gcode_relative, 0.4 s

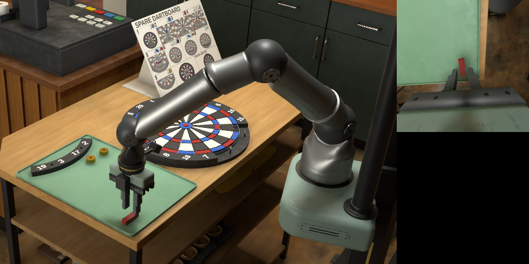R 510 312 51, 0 -1 -100, -95 33 0, 25. Base. Camera 75 1518 1029, 19 -84 -50, -96 -26 7

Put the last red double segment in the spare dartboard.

G91 G1 X0.2 Y1.7 Z-8.2 A0.0 B-0.1 C-0.2 S25.4
